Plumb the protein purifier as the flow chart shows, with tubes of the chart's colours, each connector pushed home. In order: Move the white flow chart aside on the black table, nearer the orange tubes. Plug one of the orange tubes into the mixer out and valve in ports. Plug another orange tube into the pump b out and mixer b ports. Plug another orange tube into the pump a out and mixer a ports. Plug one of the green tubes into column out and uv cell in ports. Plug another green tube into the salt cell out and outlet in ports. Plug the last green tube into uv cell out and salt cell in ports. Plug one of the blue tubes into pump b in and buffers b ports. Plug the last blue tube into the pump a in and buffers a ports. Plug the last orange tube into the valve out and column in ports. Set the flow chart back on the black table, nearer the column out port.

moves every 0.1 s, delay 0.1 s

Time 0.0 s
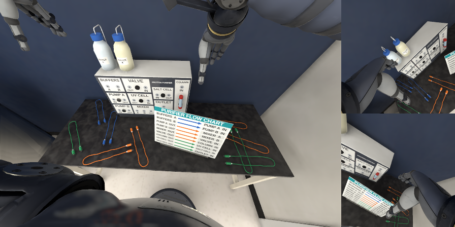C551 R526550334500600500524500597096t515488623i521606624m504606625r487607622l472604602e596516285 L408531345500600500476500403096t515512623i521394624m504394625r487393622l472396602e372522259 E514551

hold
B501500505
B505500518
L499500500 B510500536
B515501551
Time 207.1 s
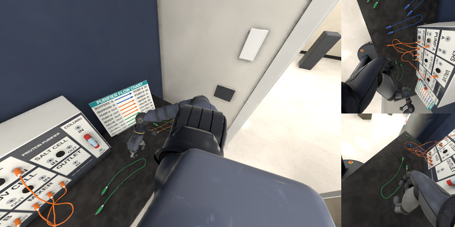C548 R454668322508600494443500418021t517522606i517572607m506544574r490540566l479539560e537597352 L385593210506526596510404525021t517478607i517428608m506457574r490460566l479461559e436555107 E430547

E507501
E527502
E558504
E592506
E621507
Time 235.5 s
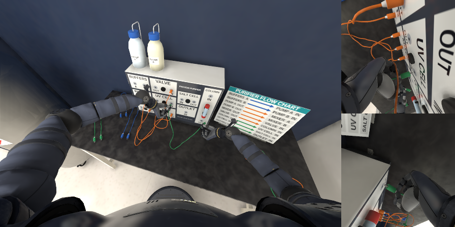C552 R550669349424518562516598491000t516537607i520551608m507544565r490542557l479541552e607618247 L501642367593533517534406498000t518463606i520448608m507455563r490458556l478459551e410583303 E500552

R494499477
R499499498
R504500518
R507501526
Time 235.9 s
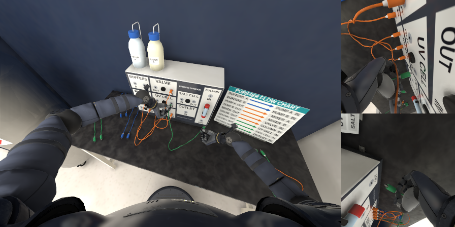C552 R550669348424517563515598491000t516537607i520551608m507544565r490542557l479541552e608618246 L501641367593533517534406497000t518463606i520448608m507455563r490458556l478459551e410583304 E500552

R507500523
R504499513
hold
hold
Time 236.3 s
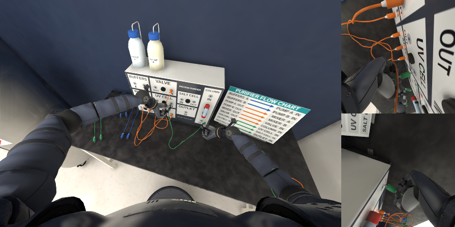C552 R551669354424517562515598491000t516537607i520551608m507544565r490542557l479541552e606618250 L501642367593533517534406498000t518463606i520448608m507455563r490458556l478459551e410583303 E500552

hold
hold
R495502502
R491503503499500500500
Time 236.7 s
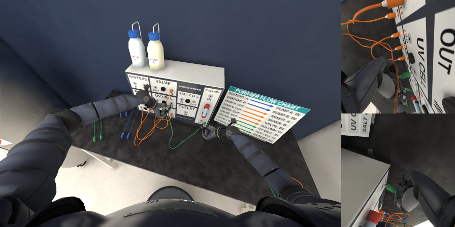C552 R551669354424517562515598491000t516537607i520551608m507544565r490542557l479541552e605619251 L501642367593533517534406498000t518463606i520448608m507455563r490458556l478459551e410583303 E500552

R489504504499501500500
R490504504499501500500
R489504504
R491503504499501500500
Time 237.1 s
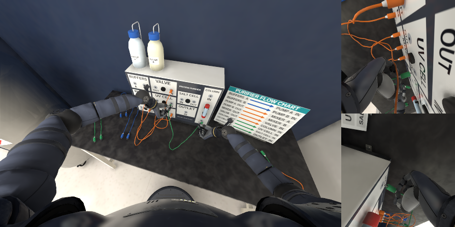C552 R546671356424518563515598490000t516537607i520551608m507544565r490542557l479541552e602620253 L501642367593533517534406498000t518463606i520448608m507455563r490458556l478459551e410583303 E500552

R494502503
hold
hold
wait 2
R501499500
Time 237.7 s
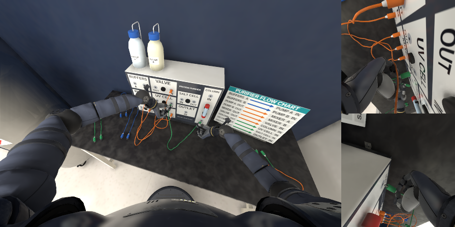C552 R544671356425519563515598489000t516537607i520551608m507544565r490542557l479541552e601621254 L501642367593533517534406498000t518463606i520448608m507455563r490458556l478459551e410583303 E500552

R502498500
R502498502
R502499504
R501500504
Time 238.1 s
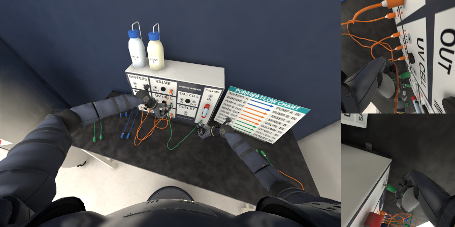C552 R545671357425519563515598489000t516537607i520551608m507544565r490542557l479541552e601621255 L501642367593533517534406498000t518463606i520448608m507455563r490458556l478459551e410583303 E500552

R501500502
R502499500
R504498498
R505498496t502506497
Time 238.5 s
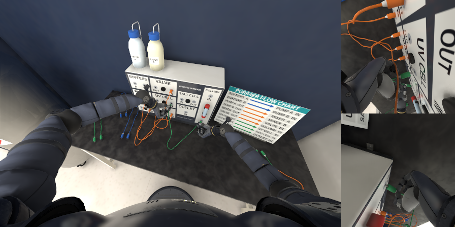C552 R546671357425519563515598489000t516537607i520551608m507544565r490542557l479541552e601621255 L501642367593533517534406498000t518463606i520448608m507455563r490458556l478459551e410583303 E500552

R506498496i501495497m500501499
R506498496r500500499l500500499
R505498496t501505498i500496498
R505498496r500500501l500500501
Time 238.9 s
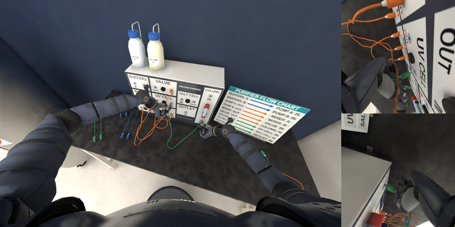C552 R548670356425519563515598489000t517537607i520551608m507545564r490542557l478541551e603620253 L501642367593533517534406498000t518463606i520448608m507455563r490458556l478459551e410583303 E500552

R505498496m500499501r500500501
R506498497
R505498498
R504498501e505496502
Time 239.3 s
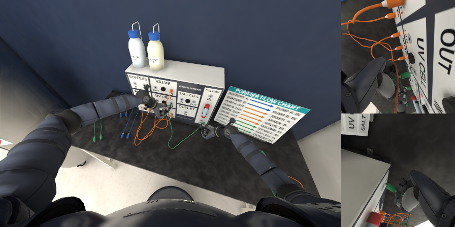C552 R551669355425519563515598489000t516537607i519551608m507544565r490542558l478541553e605619251 L501642367593533517534406498000t518463606i520448608m507455563r490458556l478459551e410583303 E500552

R503499504
hold
hold
hold
